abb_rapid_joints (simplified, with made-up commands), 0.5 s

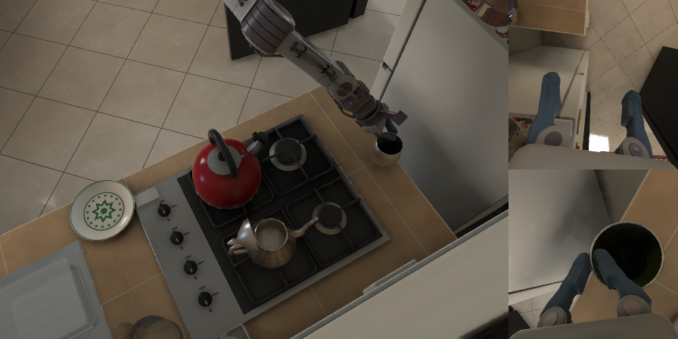R joints 98 27 37 74 7 5 133, 579 -194 87, 64 26 -72, 27 -96 -10, 2. L joints 152 1 69 81 71 -68 49, 317 -1 430, -5 -13 -99, -82 57 -3, 72. Torso joints 706. Base. Camera 614 -814 993, -27 33 -90, 81 58 -2
T_ROB_R: MoveAbsJ [97.9,27.1,37.4,74.3,6.5,5.5,132.8], v10, fine, tool0;
T_ROB_R: g_MoveTo 2.0;
T_ROB_L: MoveAbsJ [152.3,0.9,68.6,81.3,71.2,-68.3,49.3], v10, fine, tool0;
T_ROB_L: g_MoveTo 72.0;
Set_torso [705.9];
Set_base [0.0,0.0,0.0];

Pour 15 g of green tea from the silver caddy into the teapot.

T_ROB_R: MoveAbsJ [100.5,27.9,37.6,76.4,8.1,5.1,133.1], v40, fine, tool0;
T_ROB_R: g_MoveTo 0.0;
